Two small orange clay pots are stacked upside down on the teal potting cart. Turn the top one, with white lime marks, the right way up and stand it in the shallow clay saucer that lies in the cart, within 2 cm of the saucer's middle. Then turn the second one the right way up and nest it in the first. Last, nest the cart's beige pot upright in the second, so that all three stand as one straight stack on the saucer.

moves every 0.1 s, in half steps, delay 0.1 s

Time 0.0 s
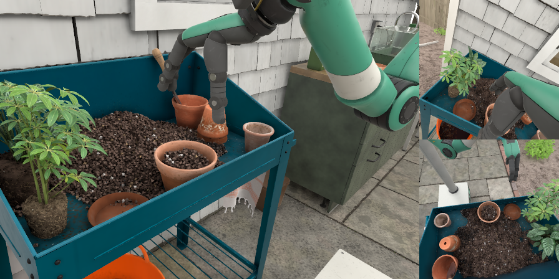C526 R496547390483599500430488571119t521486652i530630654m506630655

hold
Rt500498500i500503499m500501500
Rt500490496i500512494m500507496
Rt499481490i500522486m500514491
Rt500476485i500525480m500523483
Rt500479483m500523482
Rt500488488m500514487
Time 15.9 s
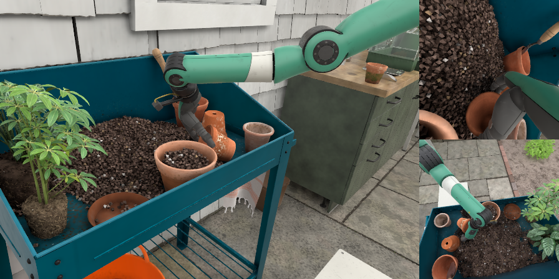C526 R507615484558580487475533591119t521484650i529633651m505633653

hold
hold
hold
R503500499496498505500t500503502i501496502m500495501
R509500499492496509500
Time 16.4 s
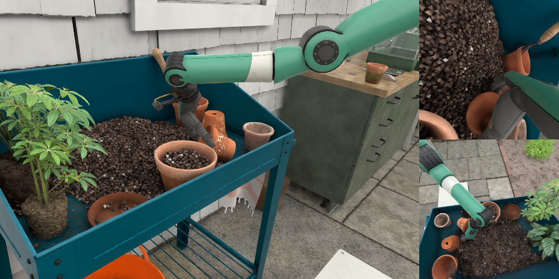C526 R507615484556581486473535590119t521484651i530632652m505631654

R513502501491496511500t500504502i500496502m500495501
R511502500491496511500t500505502i500497502m500496501
R507500499493496506500t501500500i500497501m500494500
Rt500499500i500497501
R500500500500500500500i500502499m500495500
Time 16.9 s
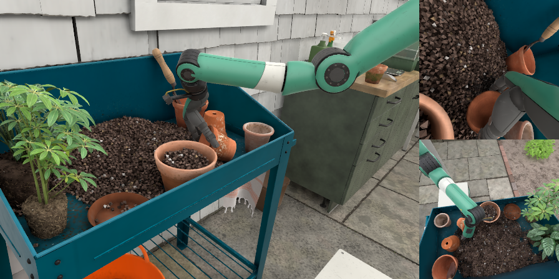C526 R509615484552584483468538587119t521485651i530626655m505623654

Rm500494500
hold
Ri500503499m500495500
Rt500505501i500499500m500499500
Rt500515504i500492502m500496500
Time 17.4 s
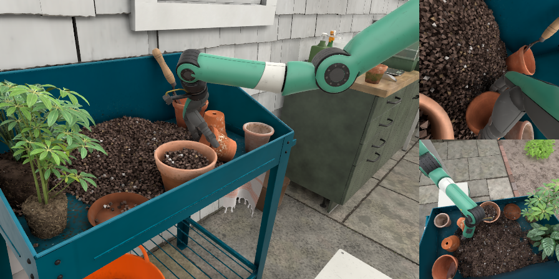C526 R509615484551584483468537587116t522486652i530626655m505618654

Rt500524505i499487503m500492500
R500498500t500526505i499486503m500491500
R500490500499500502500
R498478499498500506500m501492500
R494458498499502513500
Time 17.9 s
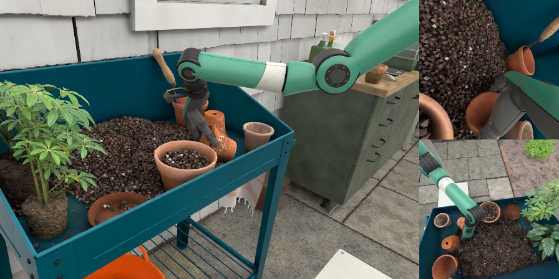C526 R508612483548586482467537587112t522488652i530624655m506618655

R489440495498502521500
R479420489495502526500
R470410485496504529500
R461408479496506529500
R455408472495506526500
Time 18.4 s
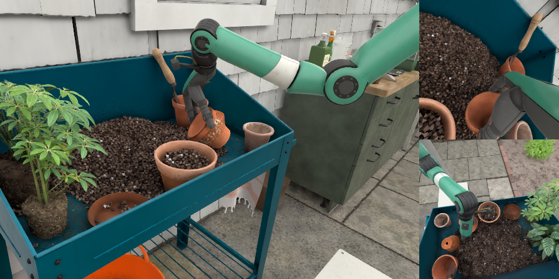C526 R501592480525594478461530587112t522488652i530624655m506618655

R453408467496504524500
R451412462498504525500
R449418456498506525500
R449422452496508524500
R449430441497508527500
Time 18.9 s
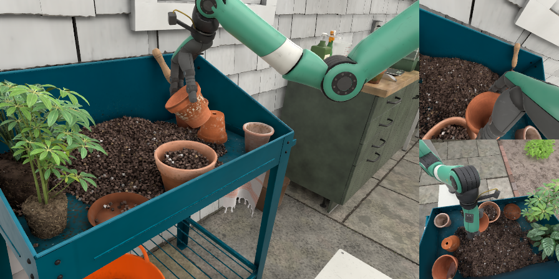C526 R486569468500597475460523589112t522488652i530624655m506618655

R450440433497508527500
R455454422497510527500
R461472414498512530500
R470498407498514530500
R478518404496514529500
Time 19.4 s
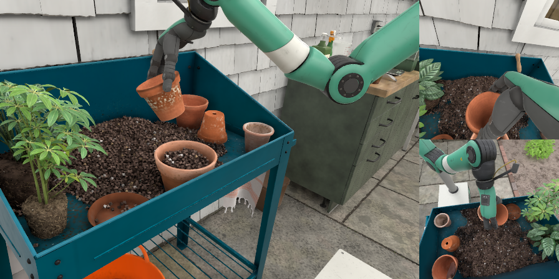C526 R472560443468591475465513593112t521488652i530624655m506618655

R487540408496514529500
R497556412497514527500
R502568418499514523500
R505576422499514522500
R504582430497514523500
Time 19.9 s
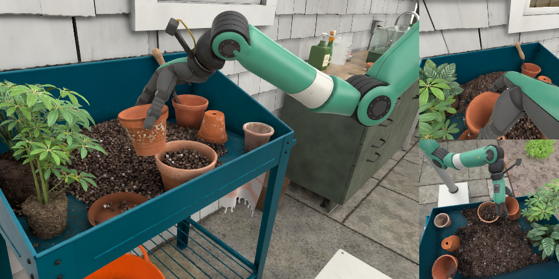C526 R470575422446582480475507597112t521488652i530624655m505618655

R500584435497516523500
R493580440498516521500
R485572448496516520500
R484550465497514516500
R489528480498508510500
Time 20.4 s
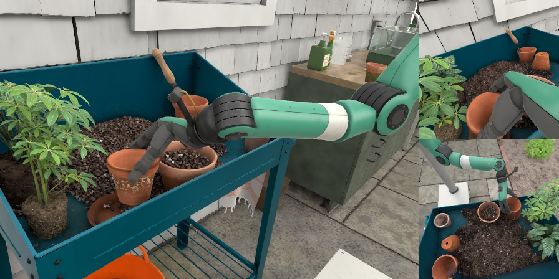C526 R467596407429570488488505599112t520488652i530623655m505618655

R493510491498504504500
hold
hold
Rt502524505i499488503
hold
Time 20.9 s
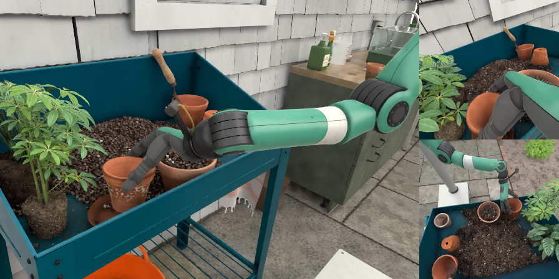C526 R466597406428568489490506599112t520488652i530623656m505618654

hold
hold
R499496502
hold
hold
R502498501
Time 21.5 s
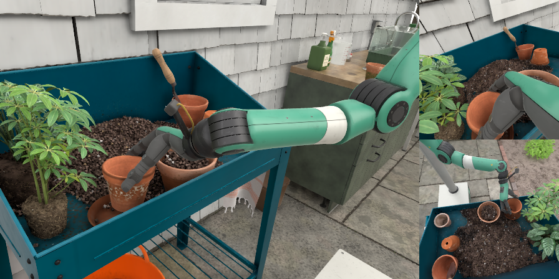C526 R466597406428568489490506599113t521489652i530625655m505619654

hold
R500502500t502523504i499486503m501489500
R494508498502500496500
R491516496503500493500
R487524494507500490500
R485526494507500490500
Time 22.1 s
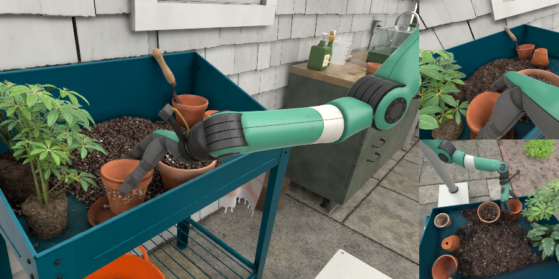C526 R464602405432572491490503599110t522491653i530624655m505619654

R487520494504500491500
R493514497503500493500
R496508498
R498502499499500497500
hold
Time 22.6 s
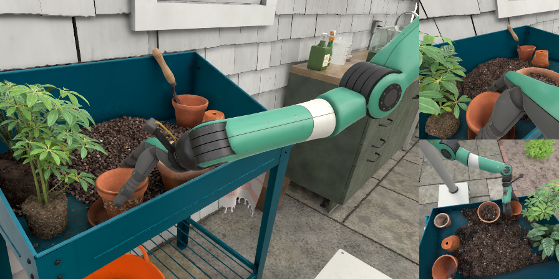C526 R462606404436576492490502600110t522491653i530624655m505619654

R500498500
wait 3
Rt500510502i500493502m500494500
R500498500t499500500i500499500m500499500
Rt500499500i500501500m500501500
Rt500499500i500502499m500502500
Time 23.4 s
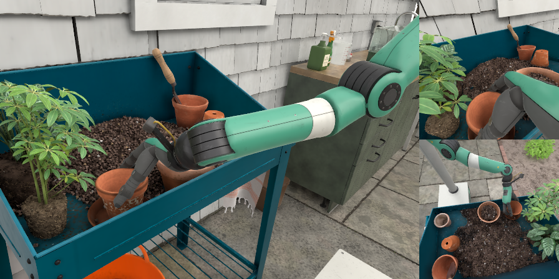C526 R462606404436576492490502600114t521488652i530625655m505620654

R500498500t501500500i500503499m500502500
R502498501t501499500i500503499m500503500
R506490501503500499500t500493497i500509495m501513498
R512478503503498497500t500492497i500509496m501513498
R515464511505494493500i500506497
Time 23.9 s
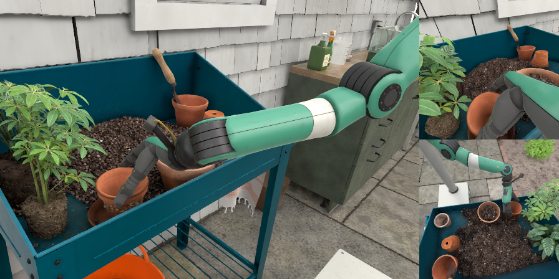C526 R463603405437577493490501599119t522482650i530633651m506632653

R521458522509492489500i500501500m500503499
R522458535516488483500
R520462545522484479500
R521468553523482477500t500501500
R524474556524482475500
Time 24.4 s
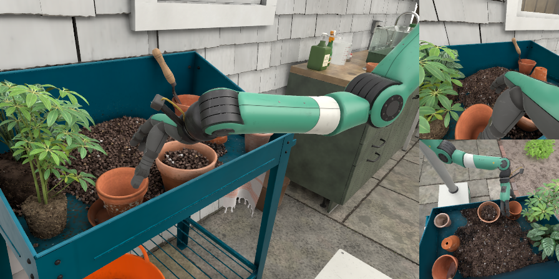C526 R470592415451587499476488596119t522480649i530634651m506635652

R523478562524482475500
R522480561523482477500
R524486565523482477500
R525490563525482478500
R526492566525484478500
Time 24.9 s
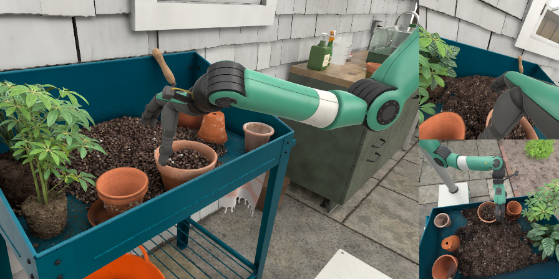C526 R477588433471595512455475586119t522481650i530634651m506635652

R526494566524484475500
R527496568524482475500
R527498568525482478500
R528500566525482478500
R530504567525482478500
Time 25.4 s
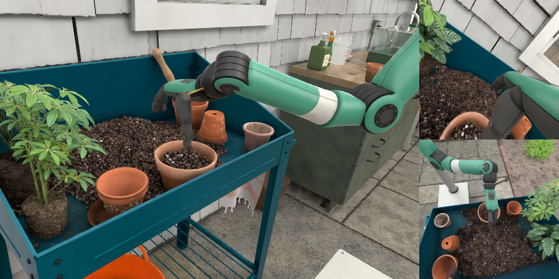C526 R486587453489594531435469570119t522481650i530634651m506635652

R529506569525482478500
R531510570525482478500
R531510570525482478500
R531512570525482478500
R532516568524482480500
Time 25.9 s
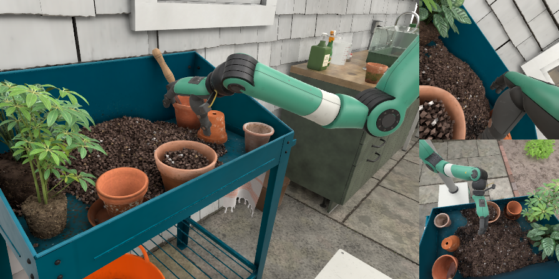C526 R494589472500587550419471551119t522481650i530634651m506635652

R532518568524482480500
R533518571525482478500
R533520571525482478500
R533522571524482480500
R536526570524482480500
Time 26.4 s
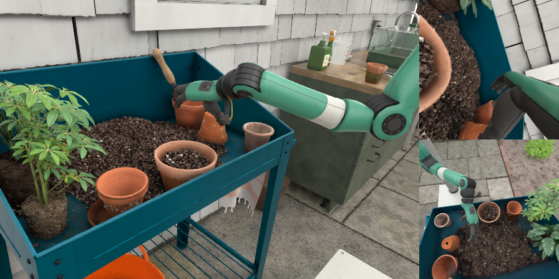C526 R504594494506571570406481527119t522481650i530634651m506635652

R536528570527482479500
R534528569527482479500
R532530564524482480500
R528530556520484483500
R519524541516488487500
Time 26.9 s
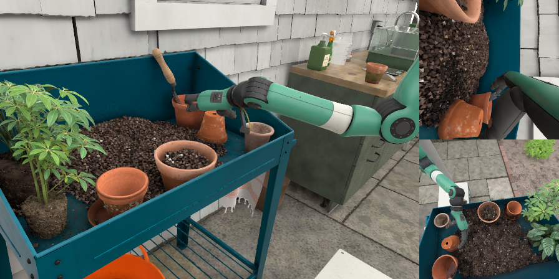C526 R513601511505553585401495509119t522481650i530634651m506635652

R513518525510492491500
R506508511504496495500
hold
hold
hold
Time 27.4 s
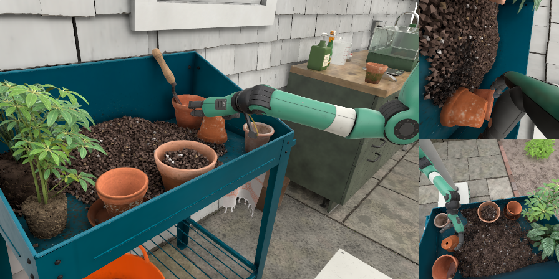C526 R515603516503547588400500504119t522481650i530634651m506635652

hold
hold
hold
hold
hold
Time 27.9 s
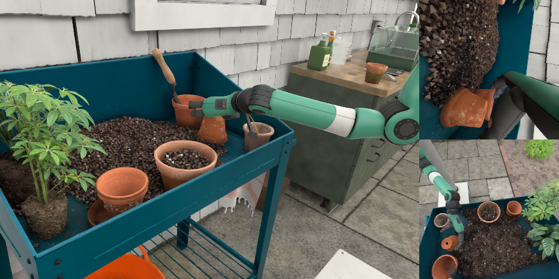C526 R515603516503547588400500504119t522481650i530634651m506635652

hold
R499514506t500504502i500497502m500497502
R501530513t500506503i500495503m500495503
R500548520t500507503i500493503m500495502
R501558522t500506502i500494502m500494501
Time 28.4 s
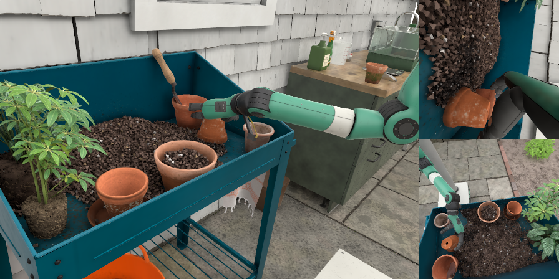C526 R515610519504547588400500504119t522486652i530630654m506630655

R499554522t500504501i500496501m500495500
R501542518t500506501i500495501m500495500
R500528511t499505500i500495500m500496500
R501516507t499505500i500496500m500495500
Rt499504500i500497500m500495500
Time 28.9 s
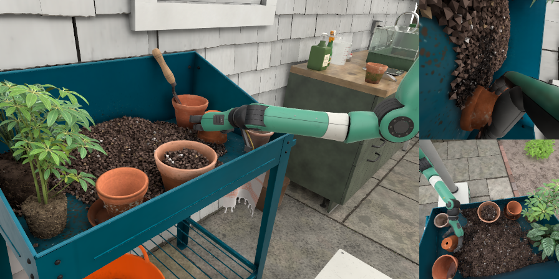C526 R515620523503547588400500504107t521495653i530621655m506623655

Rt500505500i500496500m500495500
Rt500505500m500495500
R500500500t500504500i500497500m500495500
Rt500504500i500497500m500495500
Rt500504500i500497500m500495500
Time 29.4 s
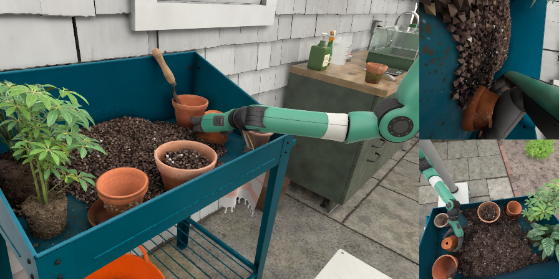C526 R515620524503547588400500504093t521502653i530616655m506615655

Rt500504500i500497500m500495500
Rt500499500i500497500m500495500
Rt500499500i500501500m500495500
Rm500499500
Rt500510500i500495500m500499499
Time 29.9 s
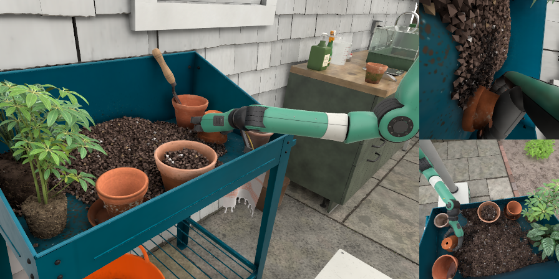C526 R515620524503547588400500504089t521502653i530614655m506609655

Rt501521500i500488500m500496499
Rt501527499i500484500m500492499
hold
Rt501526498i500482500m500490499
hold
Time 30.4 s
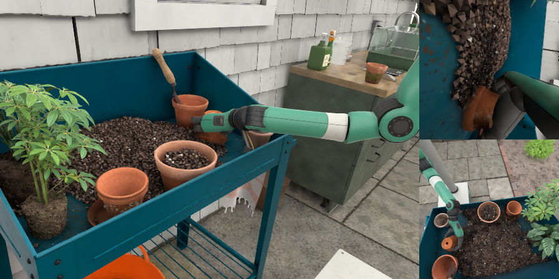C526 R515620524503547588400500504084t521506653i530613655m506609654

R501492498
R500484496497502501500
R498472490491506507500
R497464486485508511500
R499464482478512515500
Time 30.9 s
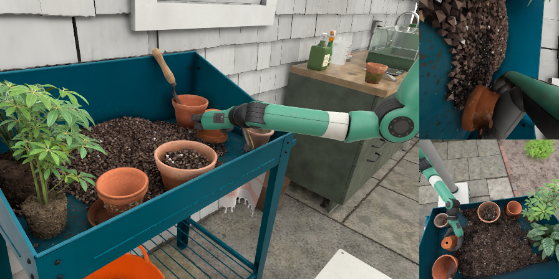C526 R515617522504552585400497507084t522506653i530613655m506609654

R498468480475514518500
R498472480472514519500
R498476480472516521500
R500478480472516521500
R500480480472514519500
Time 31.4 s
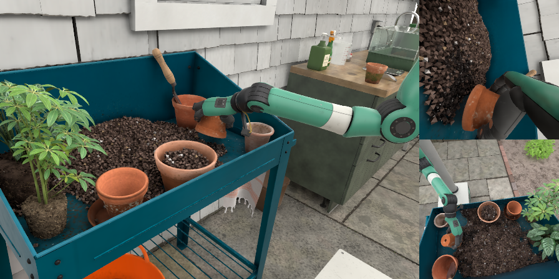C526 R515610516503573568404483523084t522506653i530613655m506609654

R501482483472514519500
R500484485472516519500
R500486485472516521500
R500488485472514521500
R502490486472514519500
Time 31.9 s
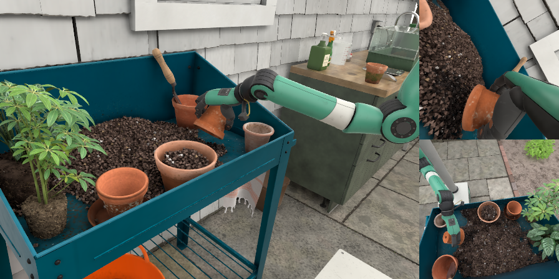C526 R514607510496589546413475542084t522506653i530612655m506609654

R501492487472514519500
R501494487472516521500
R501494487473516521500
R503496488473514521500
R502496490473514521500
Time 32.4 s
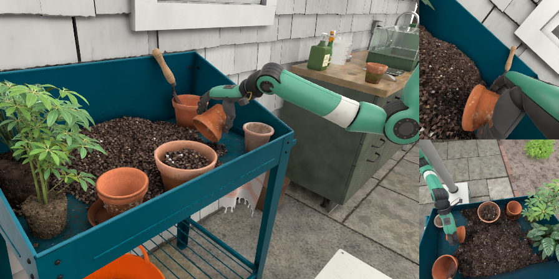C526 R514606505481596520427473562084t522506653i530612655m506609654

R502500490472514521500
R502502490472514519500
R502502490474516519500
R501504492473516521500
R503508493473514521500
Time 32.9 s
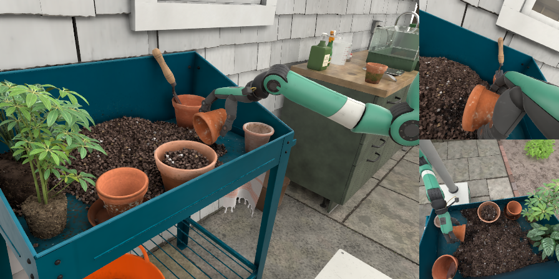C526 R514607501463593498442479579084t521506653i530612655m506609654

R503510493473514521500
R502510494473514521500
R502512494473516521500
R504514495475516522500
R503516497475514522500
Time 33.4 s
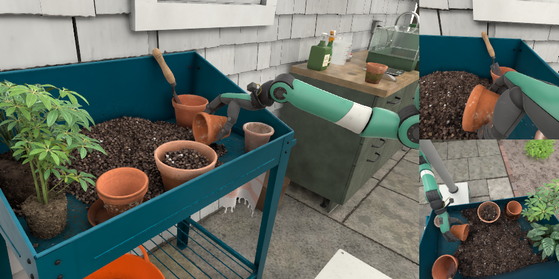C526 R514610499444581483458490590084t521506653i530612655m506609654

R503520499476514520500
R503520499480512516500
R503522499487508510500
R502522501493504506500
R500518500
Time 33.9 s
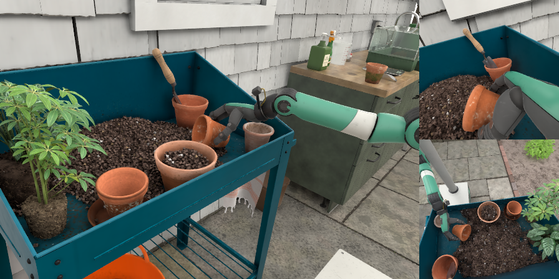C526 R514616498432569476467500594084t520506653i530612655m506609654

R500510500t503526499i499483500
R500506500
hold
hold
hold
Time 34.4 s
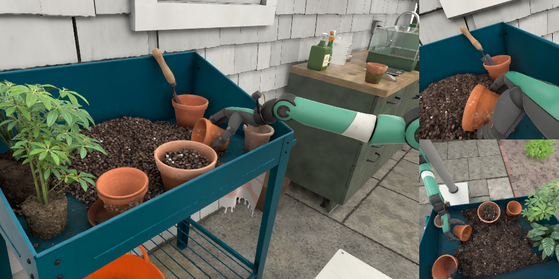C526 R513617498432569476467500594084t522506653i529613655m506608654

hold
hold
hold
hold
hold
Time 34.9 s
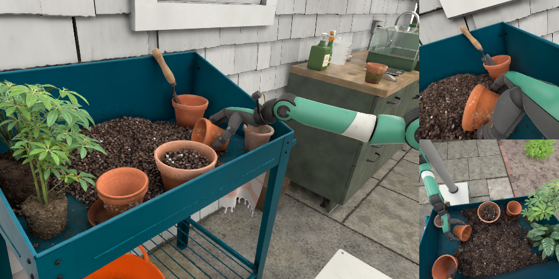C526 R513617498432569476467500594084t522506653i529613655m506608654

hold
Rt500513500i500491501m500495500
R500498500t499500500i500499500m500499500
Rt500499500i500501500m500501500
Rt500499500i500502500m500502500
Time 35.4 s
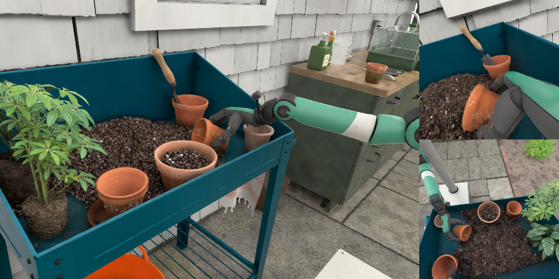C526 R514617498432569476467500594087t521504653i530614655m505609654

R498500499502500496500t501499500i500502500m500502500
R498500499504500491500t501498500i500503500m500503500
R496498498506500481500t500491500i500508500m500509500
R494496498509500473500t500488500i500512500m500514500
R493494497512500468500t500486499i500515497m500517500
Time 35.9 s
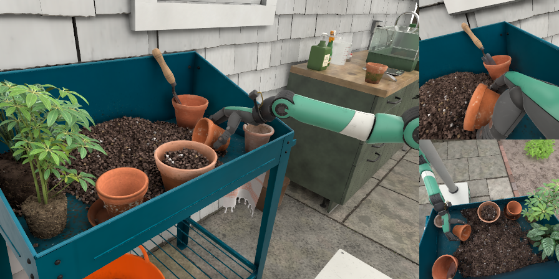C526 R513617498439577479467500594101t521498653i530621655m505617655

R493494497512500466500t500488497i500511496m500514498
R492494499513500464500i500505497
R493496497513500464500i500501500
R491496496511502463500
R490498498511502463500
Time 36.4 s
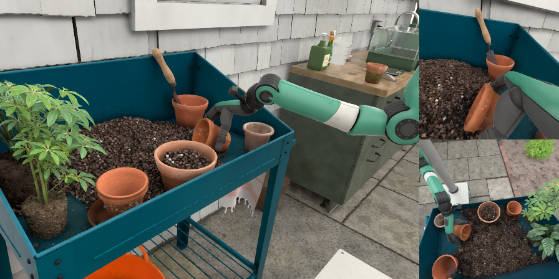C526 R513617498467594489468499595119t521483650i530634652m505633653

R486496496513500464500
R485494494513500464500
R481494494513500464500
R478494495511500463500
R476494494511500463500
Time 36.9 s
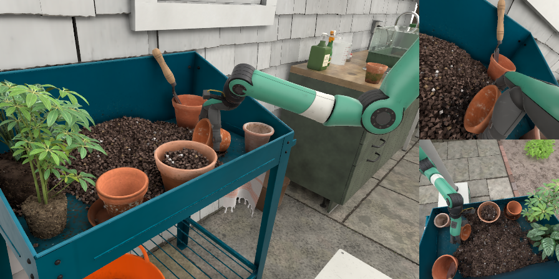C526 R510616497505600503468499595119t521483650i530633652m505633653

R475492492513500464500
R477492492512500466500
R477494492512500466500
R481498494512500468500
R485498494510500472500
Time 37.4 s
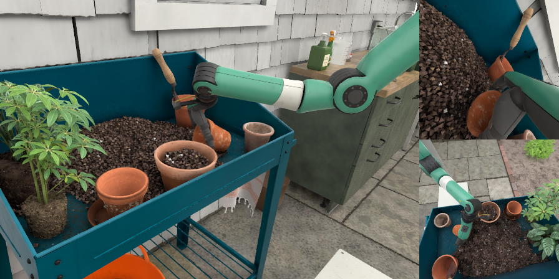C526 R505615495537592514468498595119t521483650i530633652m505633653

R493500497506500481500
R496500498503500488500
hold
hold
hold
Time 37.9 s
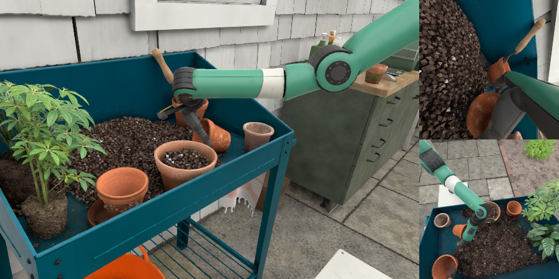C526 R504614495547587517468498595119t521483650i530633652m505633653

hold
hold
hold
hold
hold
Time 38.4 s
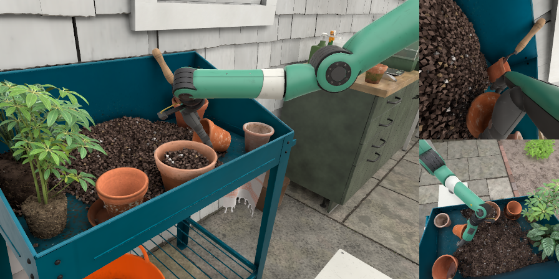C526 R504614495547587517468499595119t521483650i530633652m505633653

hold
hold
R503500499498494499500t500502501i500496501m500499501
R506498496494488499500t500505502i500493502m500496502
R511500496492488499500i500495502m500495502
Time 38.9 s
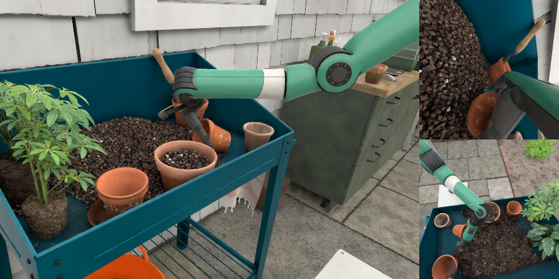C526 R504614495546587517465500594119t521484651i530630653m505633653

R510500498494490499500i500499501m500495501
R505500498496494500500t500502501i500495501m500495500
Ri500495501m500495500
Rt500497499i500502499m500495500
Rm500495500
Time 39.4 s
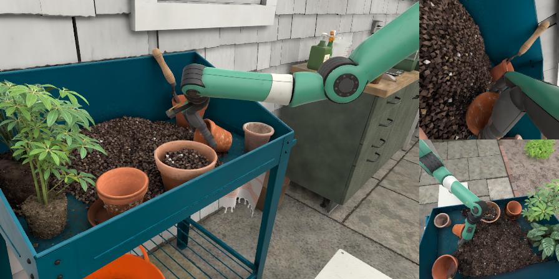C526 R506614494545588516459504591119t521485651i530623656m505625654

Rm500495500
Rt500501500m500495500
Rm500495500
Rm500495500
Rm500495500
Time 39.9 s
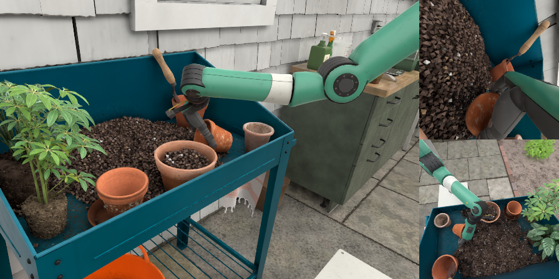C526 R506614494545588516459504591115t522485651i529624655m506617654

R500496500t500509502i500504499m501500500
R498484499499500502500t500519504i500498501m500498500
R497470497498500506500t500527505i500491502m500494500
R490446487495502511500t500528503i500484503m500488499
R483426478493504517500m500486499
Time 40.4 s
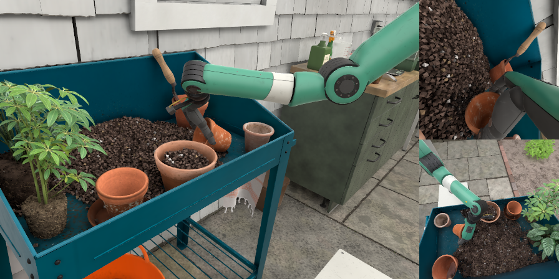C526 R505610494542589515459504591106t523495654i530625655m505618655

R476412466492504523500t499523502i499483503
R469408456491504527500t498523502
R465412446489506526500i499484503
R465422439488506528500
R464428430489506530500
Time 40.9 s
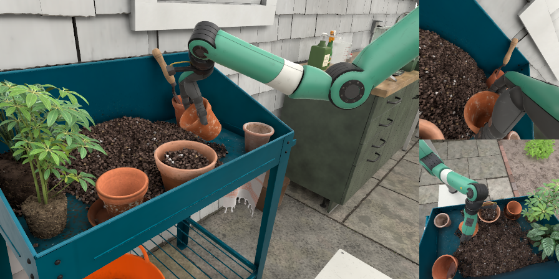C526 R495585479517599504463502593105t522495653i530624655m505617654

R464436426489506530500
R464446422488506532500
R466454418488506534500
R468464412488506534500
R469474410488506534500
